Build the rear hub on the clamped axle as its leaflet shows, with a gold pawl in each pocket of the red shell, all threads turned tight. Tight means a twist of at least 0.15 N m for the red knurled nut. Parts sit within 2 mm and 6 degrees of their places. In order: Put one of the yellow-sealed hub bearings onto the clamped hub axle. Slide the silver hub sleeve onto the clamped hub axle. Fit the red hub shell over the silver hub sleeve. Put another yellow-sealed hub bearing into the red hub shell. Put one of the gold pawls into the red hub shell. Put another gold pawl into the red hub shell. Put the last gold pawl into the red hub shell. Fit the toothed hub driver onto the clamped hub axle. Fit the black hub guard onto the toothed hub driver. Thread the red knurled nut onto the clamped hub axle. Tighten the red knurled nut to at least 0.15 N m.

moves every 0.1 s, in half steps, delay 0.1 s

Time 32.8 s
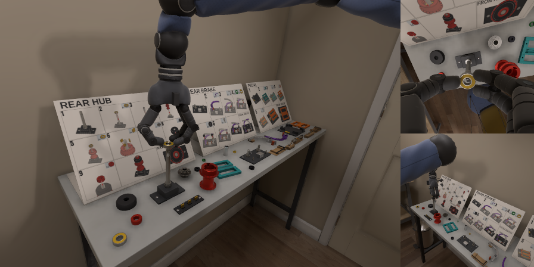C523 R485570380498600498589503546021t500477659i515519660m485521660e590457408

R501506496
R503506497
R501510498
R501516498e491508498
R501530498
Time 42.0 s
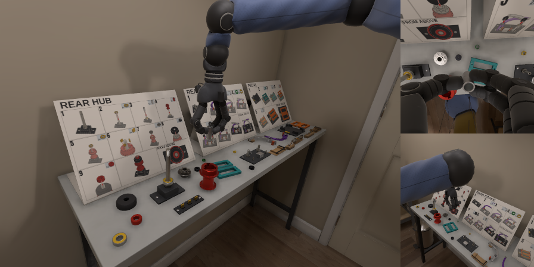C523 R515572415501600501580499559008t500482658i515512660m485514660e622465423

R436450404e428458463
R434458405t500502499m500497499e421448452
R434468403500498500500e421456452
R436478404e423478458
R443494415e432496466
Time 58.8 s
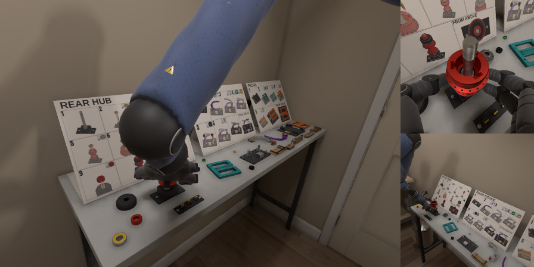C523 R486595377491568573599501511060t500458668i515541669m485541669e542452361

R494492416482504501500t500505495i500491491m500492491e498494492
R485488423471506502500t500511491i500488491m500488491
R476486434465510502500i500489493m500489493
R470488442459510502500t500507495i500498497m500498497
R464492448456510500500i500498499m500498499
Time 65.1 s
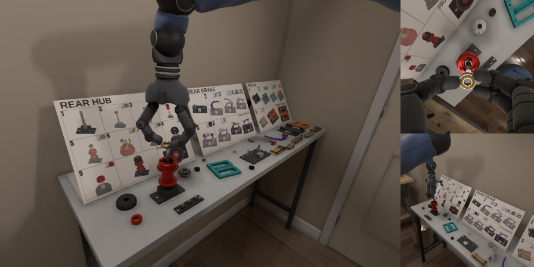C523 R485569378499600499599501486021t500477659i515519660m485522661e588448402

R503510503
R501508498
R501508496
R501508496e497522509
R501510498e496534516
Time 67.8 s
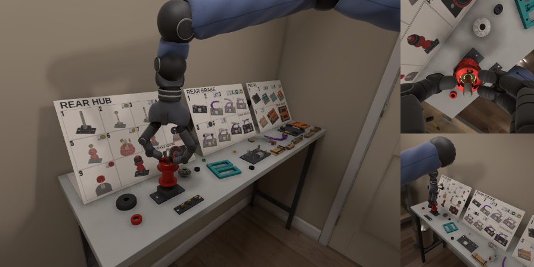C523 R485582380499600498599501486034t500471659i515527660m485529660e587459407

R503470482500496500500m500498500
R509472466502492499500
R519488453506484500500t500509500i500492500m500492500
R530506445512474498500t500512500i500489500m500488500e485484484
R537528447515464495500i500489500m500488500e475486478
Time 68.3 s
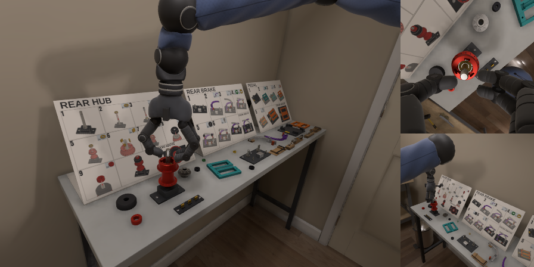C523 R487578374498600500600502492031t500473659i515526660m485527660e587456406

R540544453519454494500t500501498i500499499m500497499e463492473
R538558459521448492500t500497500i500498500m500498500e454500470
R536564466522446489500t500500501i500498500m500498500
R529568472519452488500t500502501i500497501
R521566479516462489500t500502499i500499500m500498499
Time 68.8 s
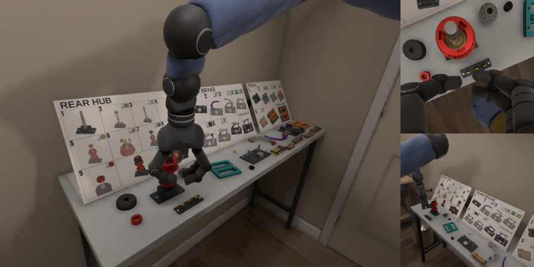C523 R497590364501599517594494533015t500480659i515517660m485517660e577453399

R513558488510474493500t500507496i500494498m500494497
R508548493505486496500t500502499i500499499m500499499
R505532496502494499500t500505498i500496498m500497499e484518496
R503512497t500498502i500502501m500502502e493508498
hold
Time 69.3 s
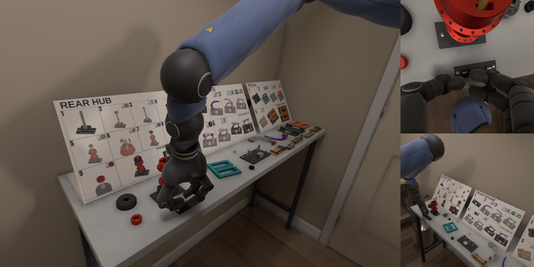C523 R500605362502597525585485551005t500485657i515513659m485513658e568458394

hold
hold
R498508499e496522507
R496518501e493538511
R496520501e496542516
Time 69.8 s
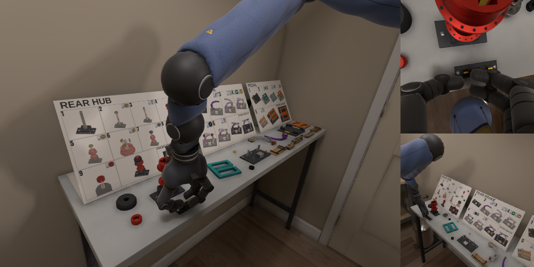C523 R500606361502597525585485551008t500484658i515514660m485514660e567459394

R498510501e500536515
R501504498e501524510
R501500496
hold
R501498498
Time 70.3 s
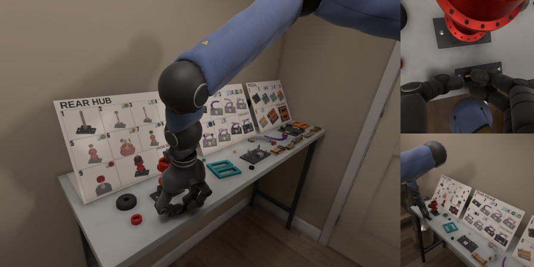C523 R499609362502597525585485551008t500483658i515514660m485514660e567466397

hold
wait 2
R502498499
R500498500
hold
hold
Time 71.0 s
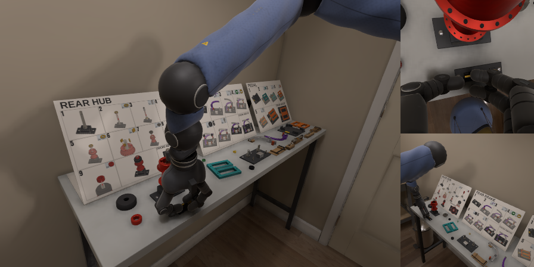C523 R499609362502597525585485551008t500483658i515514660m485514660e567466397

hold
Rt500505500i500496500m500495500
hold
Rt500505500i500496500m500495500
Rt500499500i500499500m500498500
Rt500501498i500498498m500500499
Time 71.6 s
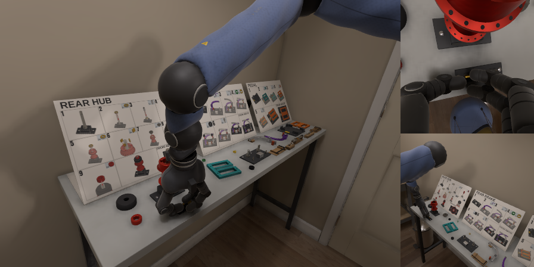C523 R499609362502597525585485551002t500487659i515513661m485510660e567466397

Rt500502498i500497498m500499499
R501496498
R501492498t500503499i500497499
R501488498
R501484498
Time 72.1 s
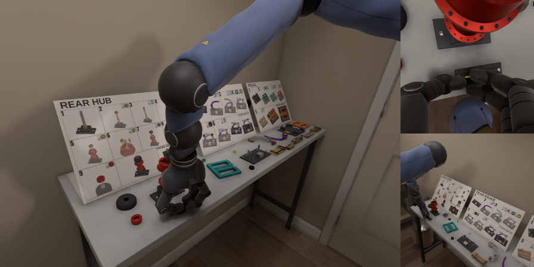C523 R499609362502597525585485551002t500487658i515513660m485509659e567465397

R501474498i500496498
R500456500m500499500
R494432508
R484410517
R476400530502498499500e529448498
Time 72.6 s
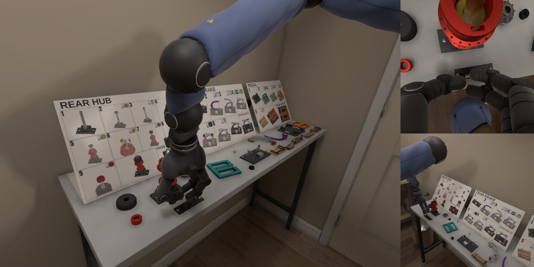C523 R498598364502597525585485551001t500487658i515513661m485508659e571460397

R468400541502496499500e525450495
R468422541500496500500e517466495
R476454530
R484482517
R492496509
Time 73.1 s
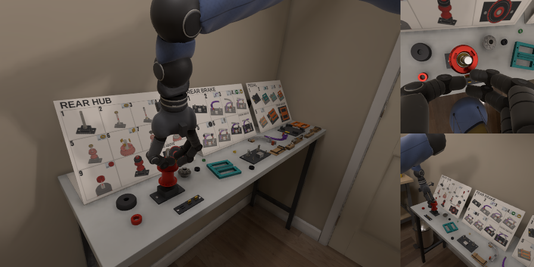C523 R491579373501597525583485553001t500487658i515513661m485508659e577450397

R496500501502500499500
hold
hold
hold
R500500500497498503500
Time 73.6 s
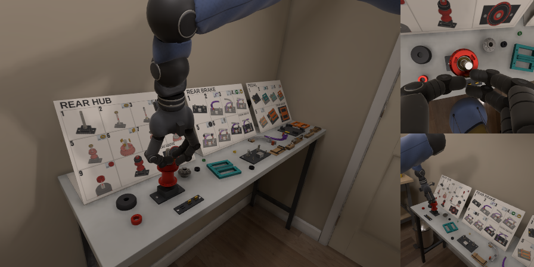C523 R490580374501597526583485553001t500487658i515513661m485508659e576450396

R499502502495498506500
R501500502
hold
hold
hold
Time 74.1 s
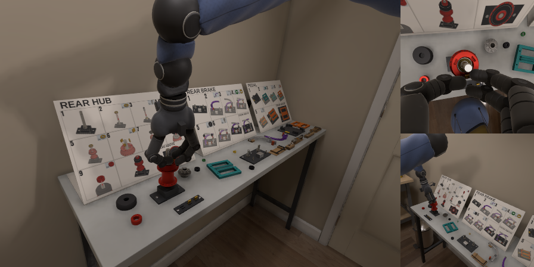C523 R490580375499597524583488554001t500487658i515513661m485508659e579451398

R501496496501500496500
R501496498502498493500i500495497
R501498498502498493500
hold
hold
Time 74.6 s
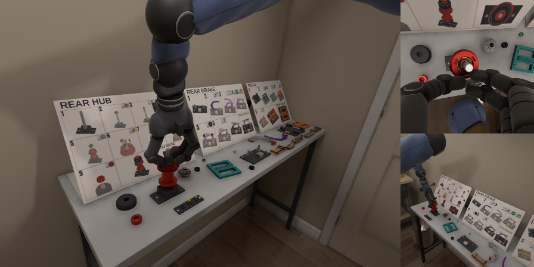C523 R490580375503597525582484555001t500487659i515513660m485508659e576450396

hold
R501498496
R501502496
R501506498
R501506498
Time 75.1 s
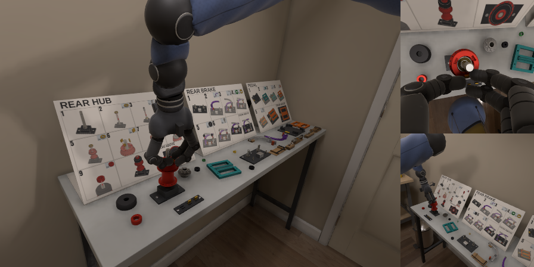C523 R490581374503597525582484555001t500487659i515513660m485508659e576450396

R501504498
hold
hold
R501498498t500501500i500497499
Rt500501500i500499500
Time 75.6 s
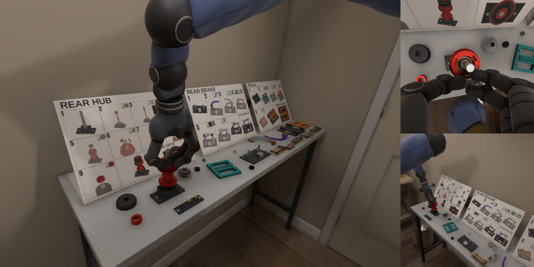C523 R490582374503597525582484555001t500487659i515513660m485508659e575451396

Rt500498500i500502500m500502500
Rt500497500i500503500m500503500
Rt500496500i500503500m500504500
Ri500501500
hold
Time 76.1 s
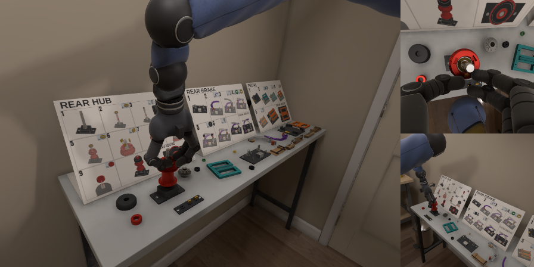C523 R490582374503597524582484555007t500484658i515516661m485511659e575451396

hold
R503492497t500499501
R505482494
R516494489m500502500
R531524478501502502500t500501500
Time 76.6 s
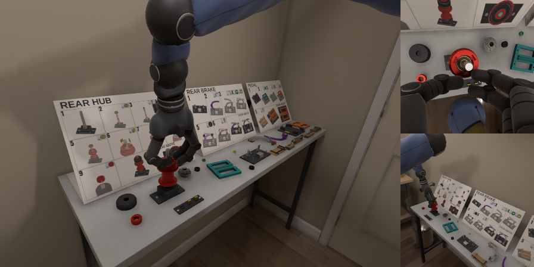C523 R490580374502597525582484555009t500483659i515515661m485512659e576451396

R544560472501504502500m500503501
R551582468501506502500e489544514
R550588471
R540578473502504501500
R528560481
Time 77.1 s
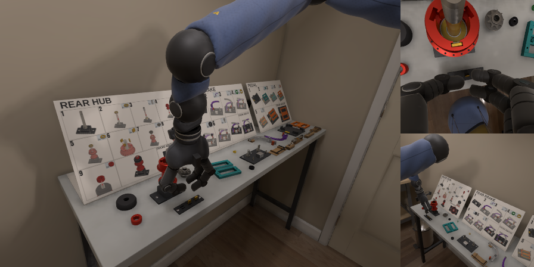C523 R502599367502597525584485552009t500484659i515515661m485515660e575458399

R516536489
R507516494
R503504497
hold
hold
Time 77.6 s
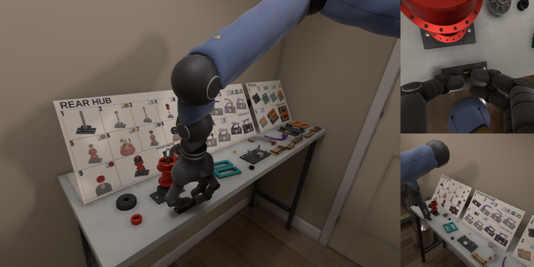C523 R505606366502597526585485551009t500484659i515515661m485515660e573464400

hold
R498504501
R495510504498500501500
R497512503
R498508501
R501504498
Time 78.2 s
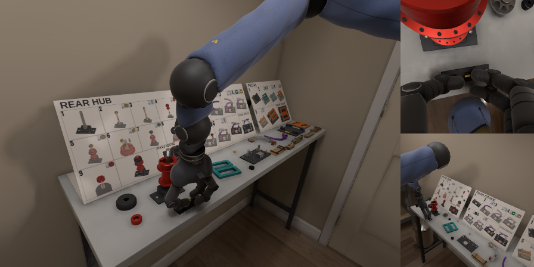C523 R504608367502597525585485551009t500484659i515515661m485515660e573466401

R501502498
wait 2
R503500497
hold
Rt500499500
hold
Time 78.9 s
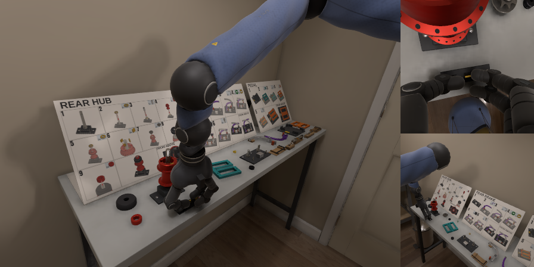C523 R504609366502597525585485551009t500484658i515515660m485515660e573466401

hold
Rt500504501i500495500m500495500
hold
Ri500495500m500495500
Rt500499500i500499499m500495500
Rt500500499i500497498m500500499
Rt500502498i500496498m500499499
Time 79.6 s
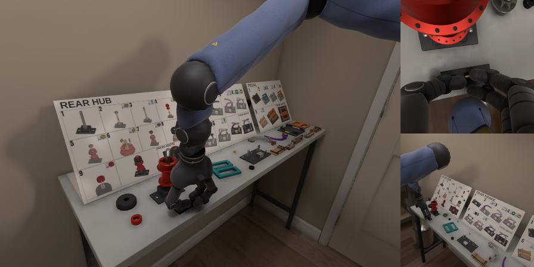C523 R504609366502597525585485551002t500486659i515513661m485509660e573466401

hold
R501494498t500503499i500496498
R501490498
R501484498
R499470498e506484498
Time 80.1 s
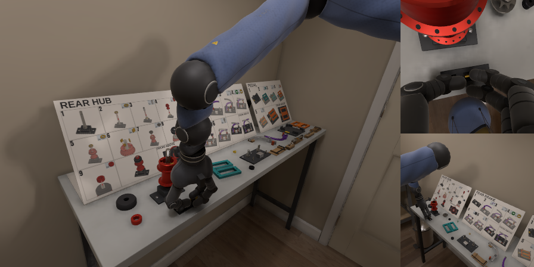C523 R504609366502597525585485551002t500487659i515513661m485509659e573466401

R499450498e512470497
R491424498501502502500e517460495
R482404501500506500500e516456491
R472400504500522500500e505456482
R464410505499546498500
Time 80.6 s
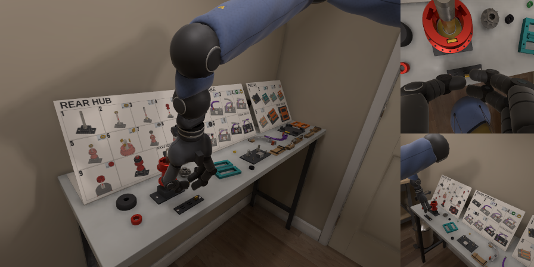C523 R501591367502597525587486548002t500487659i515513661m485509659e577457400

R460428506499568498500e468464457
R461442508499578498500e463466453
R462448507501582498500e462466449
R464452506499584498500e465478458
R465458508500584500500e468482462
